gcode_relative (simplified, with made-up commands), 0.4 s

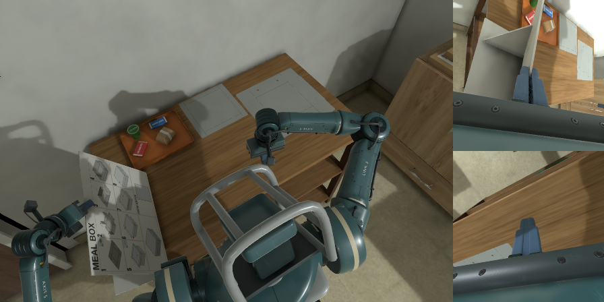R 372 -147 203, 1 0 -100, 0 100 0, 0. L 379 424 265, 65 -37 -66, 3 -86 51, 3. Base. Camera -112 76 1075, 54 -11 -83, -31 -95 -8

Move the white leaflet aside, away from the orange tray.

T1 G91 G1 X0.0 Y0.0 Z0.0 A0.0 B0.0 C0.0 S0.5
T2 G91 G1 X-0.2 Y-0.5 Z-1.7 A0.0 B0.0 C0.0 S0.0
